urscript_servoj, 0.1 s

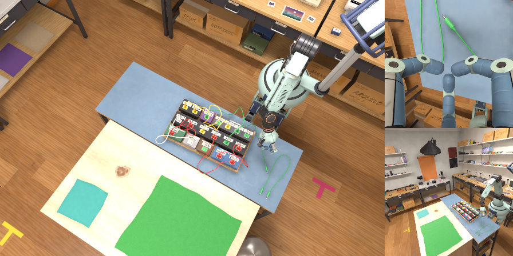R joints 0 10 124 52 32 83, 427 102 108, 26 41 -87, -54 -69 -48, 11, tips 0 -16 130, 11 6 128, -10 6 128. Torso joints 255. Base. Camera 1089 -24 1626, -34 -18 -92, -51 86 2
servoj([0.0045, 0.1716, 2.1722, 0.9104, 0.5514, 1.4501])
rq_move(235)
set_thumb([0.000, -0.016, 0.130])
set_index([0.011, 0.006, 0.128])
set_middle([-0.010, 0.006, 0.128])
set_torso([0.255])
set_base([0.000, 0.000, 0.0000])

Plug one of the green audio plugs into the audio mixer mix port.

servoj([-0.0058, 0.2589, 2.1678, 1.2028, 0.4906, 1.1756])
rq_move(212)
set_thumb([0.000, -0.020, 0.132])
set_index([0.017, 0.010, 0.132])
set_middle([-0.018, 0.010, 0.133])
